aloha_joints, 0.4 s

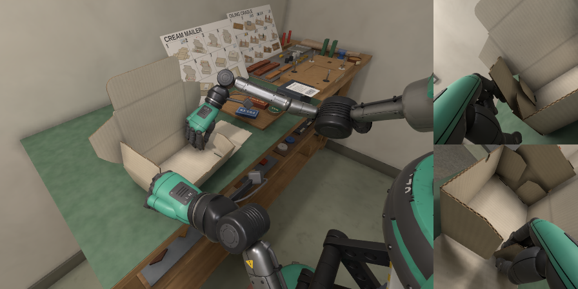R joints 51 18 -27 71 68 -83 -69, 581 -98 18, 13 6 -99, 4 100 6, 0, tips 18 41 123, 20 55 125, 4 53 126, -12 52 121, -27 50 109. L joints -4 14 -20 138 -22 -61 29, 469 143 87, 53 3 -85, -84 -3 -53, 34, tips 15 -13 124, 15 -81 125, 6 -44 74, -10 -40 66, -21 -39 60. Torso joints 248. Base. Camera 213 290 477, 47 -60 -65, -79 -61 -1
[-0.062, 0.241, -0.342, 2.402, -0.384, -1.064, 0.508, 0.36, 0.015, -0.013, 0.124, 0.015, -0.081, 0.125, 0.006, -0.044, 0.074, -0.010, -0.040, 0.066, -0.021, -0.039, 0.060, 0.885, 0.322, -0.478, 1.231, 1.185, -1.448, -1.202, 0.00, 0.018, 0.041, 0.123, 0.020, 0.055, 0.125, 0.004, 0.053, 0.126, -0.012, 0.052, 0.121, -0.027, 0.050, 0.109, 0.248, 0.000, 0.000, 0.000]

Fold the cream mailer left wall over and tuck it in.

[0.132, 0.167, -0.571, 2.241, -0.762, -1.342, 0.807, 0.36, 0.015, -0.014, 0.124, 0.015, -0.081, 0.125, 0.007, -0.044, 0.075, -0.010, -0.040, 0.066, -0.021, -0.039, 0.060, 0.879, 0.307, -0.487, 1.174, 1.177, -1.420, -1.240, 0.00, 0.016, 0.049, 0.121, 0.020, 0.048, 0.123, 0.005, 0.049, 0.124, -0.012, 0.052, 0.121, -0.028, 0.050, 0.110, 0.247, 0.000, 0.000, 0.000]
